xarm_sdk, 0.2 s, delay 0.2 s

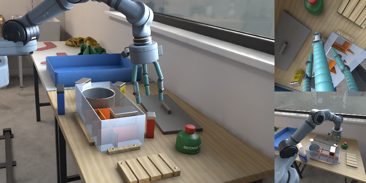R 629 -287 167, 16 -6 -99, -33 -94 0, 79. Base. Camera 166 -1205 554, 39 86 -34, 92 -39 5
arm.set_servo_cartesian([629.1, -287.5, 167.1, 179.8, -9.9, -19.3])
arm.set_gripper_position(522)
base.move(0.0, 0.0, 0.0)

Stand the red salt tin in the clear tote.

arm.set_servo_cartesian([652.6, -290.8, 145.0, 174.6, -10.4, 6.8])
base.move(0.0, -0.2, 0.0)
